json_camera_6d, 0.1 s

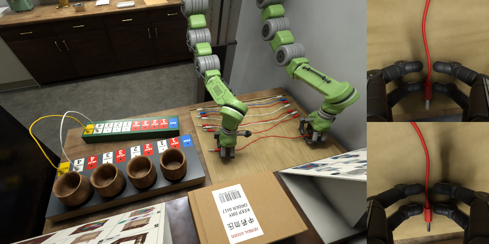R 180 130 783, 4 67 75, 2 75 -67, 13, tips 18 -14 130, 18 15 130, -18 15 130, -18 -15 130. L 574 71 814, 4 67 75, 1 -75 67, 13, tips 18 14 130, 18 -15 131, -18 -15 131, -18 15 130. Base. Camera 1544, -4 -66 -75
{"right": {"position": [0.180, 0.130, 0.783], "rotation": [0.999, -0.038, -0.015, 0.018, 0.746, -0.666], "gripper": 0.013, "thumb": [0.018, -0.014, 0.130], "index": [0.018, 0.015, 0.130], "middle": [-0.018, 0.015, 0.130], "ring": [-0.018, -0.015, 0.130]}, "left": {"position": [0.574, 0.071, 0.814], "rotation": [-0.999, 0.021, 0.035, 0.007, -0.746, 0.666], "gripper": 0.013, "thumb": [0.018, 0.014, 0.130], "index": [0.018, -0.015, 0.131], "middle": [-0.018, -0.015, 0.131], "ring": [-0.018, 0.015, 0.130]}, "base": [0.000, 0.000, 0.000]}

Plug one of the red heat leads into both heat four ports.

{"right": {"position": [0.180, 0.131, 0.785], "rotation": [0.999, -0.036, -0.014, 0.018, 0.747, -0.664], "gripper": 0.006, "thumb": [0.018, -0.011, 0.130], "index": [0.018, 0.010, 0.130], "middle": [-0.018, 0.010, 0.130], "ring": [-0.018, -0.010, 0.130]}, "left": {"position": [0.574, 0.072, 0.815], "rotation": [-0.999, 0.022, 0.034, 0.006, -0.748, 0.663], "gripper": 0.005, "thumb": [0.018, 0.010, 0.130], "index": [0.018, -0.010, 0.131], "middle": [-0.018, -0.010, 0.131], "ring": [-0.018, 0.010, 0.130]}, "base": [0.000, 0.000, 0.000]}
